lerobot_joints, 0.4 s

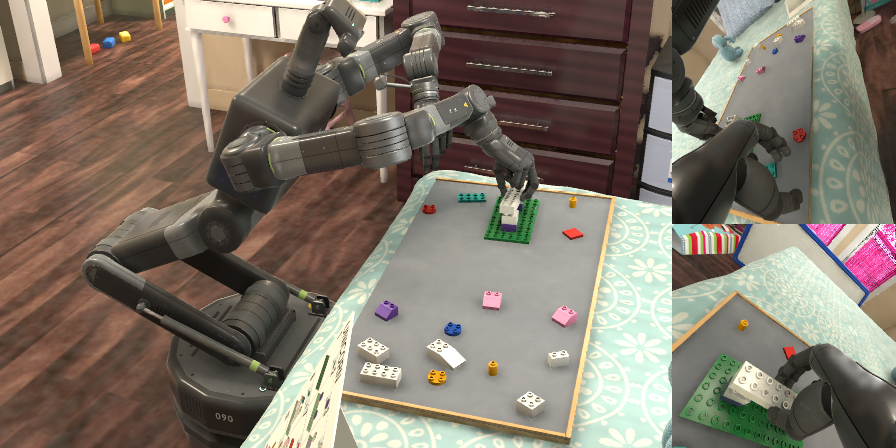R joints 134 12 -103 90 71 -78 86, 641 15 80, 1 -3 -100, 100 -9 1, 25, tips 16 25 124, 25 65 125, 8 66 125, -10 43 56, -22 42 51. L joints 135 57 -92 137 95 -58 23, 422 97 94, 0 0 -100, -50 87 0, 43, tips 15 -17 124, 23 -75 125, 7 -76 125, -10 -40 66, -21 -39 60. Torso joints 50. Base. Camera 906 -1732 1000, -32 81 -49, 94 34 -5
{"right_j1.pos": 134.2, "right_j2.pos": 11.9, "right_j3.pos": -102.7, "right_j4.pos": 89.9, "right_j5.pos": 71.4, "right_j6.pos": -78.4, "right_j7.pos": 85.7, "right_grip.pos": 26, "right_thumb_x.pos": 15.9, "right_thumb_y.pos": 25.3, "right_thumb_z.pos": 124.2, "right_index_x.pos": 24.5, "right_index_y.pos": 64.8, "right_index_z.pos": 125.3, "right_middle_x.pos": 8.4, "right_middle_y.pos": 65.7, "right_middle_z.pos": 125.2, "right_ring_x.pos": -10.4, "right_ring_y.pos": 43.1, "right_ring_z.pos": 56.0, "right_little_x.pos": -22.0, "right_little_y.pos": 41.8, "right_little_z.pos": 50.9, "left_j1.pos": 134.5, "left_j2.pos": 57.2, "left_j3.pos": -91.6, "left_j4.pos": 136.6, "left_j5.pos": 95.1, "left_j6.pos": -58.1, "left_j7.pos": 23.0, "left_grip.pos": 45, "left_thumb_x.pos": 15.0, "left_thumb_y.pos": -17.4, "left_thumb_z.pos": 124.2, "left_index_x.pos": 23.2, "left_index_y.pos": -75.3, "left_index_z.pos": 125.1, "left_middle_x.pos": 6.6, "left_middle_y.pos": -76.3, "left_middle_z.pos": 124.7, "left_ring_x.pos": -10.1, "left_ring_y.pos": -39.8, "left_ring_z.pos": 66.1, "left_little_x.pos": -21.3, "left_little_y.pos": -39.1, "left_little_z.pos": 59.8, "t1.pos": 49.8, "forward.pos": 0.0, "left.pos": 0.0, "turn_left.pos": 0.0}

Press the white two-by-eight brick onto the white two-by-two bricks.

{"right_j1.pos": 133.7, "right_j2.pos": 12.0, "right_j3.pos": -102.9, "right_j4.pos": 89.7, "right_j5.pos": 71.1, "right_j6.pos": -78.1, "right_j7.pos": 85.5, "right_grip.pos": 10, "right_thumb_x.pos": 23.0, "right_thumb_y.pos": 67.3, "right_thumb_z.pos": 104.2, "right_index_x.pos": 20.7, "right_index_y.pos": 43.2, "right_index_z.pos": 116.5, "right_middle_x.pos": 5.6, "right_middle_y.pos": 45.2, "right_middle_z.pos": 115.5, "right_ring_x.pos": -10.7, "right_ring_y.pos": 42.6, "right_ring_z.pos": 55.7, "right_little_x.pos": -21.6, "right_little_y.pos": 41.8, "right_little_z.pos": 50.8, "left_j1.pos": 134.6, "left_j2.pos": 57.2, "left_j3.pos": -91.6, "left_j4.pos": 136.5, "left_j5.pos": 95.2, "left_j6.pos": -58.1, "left_j7.pos": 23.0, "left_grip.pos": 45, "left_thumb_x.pos": 15.1, "left_thumb_y.pos": -16.9, "left_thumb_z.pos": 124.2, "left_index_x.pos": 23.2, "left_index_y.pos": -75.6, "left_index_z.pos": 125.1, "left_middle_x.pos": 6.6, "left_middle_y.pos": -76.1, "left_middle_z.pos": 124.6, "left_ring_x.pos": -10.2, "left_ring_y.pos": -39.8, "left_ring_z.pos": 66.1, "left_little_x.pos": -21.0, "left_little_y.pos": -39.3, "left_little_z.pos": 59.8, "t1.pos": 49.6, "forward.pos": -0.1, "left.pos": 0.1, "turn_left.pos": 0.0}
